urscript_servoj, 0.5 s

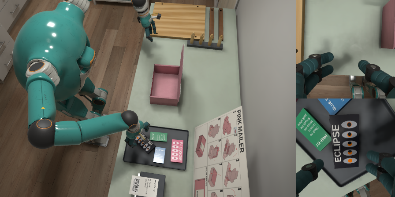R joints 124 90 -119 110 -77 55 -15, 476 -336 67, 10 11 -99, -60 -78 -14, 69, tips 0 -45 145, 12 42 147, -12 41 146. L joints 141 83 -116 128 -87 64 -21, 455 231 162, 26 0 -97, 0 -100 0, 40, tips 0 29 145, 12 -28 147, -12 -28 146. Torso joints 423. Base. Camera 608 -721 1095, -10 50 -86, 99 15 -3
servoj([2.1572, 1.5664, -2.0722, 1.9222, -1.3402, 0.9583, -0.2673]) # right
rq_move(115) # right
set_thumb([0.000, -0.045, 0.145]) # right
set_index([0.012, 0.042, 0.147]) # right
set_middle([-0.012, 0.041, 0.146]) # right
servoj([2.4638, 1.4529, -2.0317, 2.2267, -1.5128, 1.1108, -0.3713]) # left
rq_move(174) # left
set_thumb([0.000, 0.029, 0.145]) # left
set_index([0.012, -0.028, 0.147]) # left
set_middle([-0.012, -0.028, 0.146]) # left
set_torso([0.423])
set_base([0.000, 0.000, 0.0000])

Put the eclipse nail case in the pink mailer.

servoj([2.0517, 1.5573, -2.0796, 1.9255, -1.3832, 0.7984, -0.2718]) # right
rq_move(109) # right
set_index([0.012, 0.044, 0.147]) # right
set_middle([-0.012, 0.043, 0.146]) # right
servoj([2.4639, 1.4515, -2.0315, 2.2262, -1.5126, 1.1114, -0.3705]) # left
set_thumb([0.000, 0.029, 0.146]) # left
set_index([0.012, -0.027, 0.147]) # left
set_middle([-0.012, -0.027, 0.146]) # left
set_base([0.000, 0.000, 0.0001])
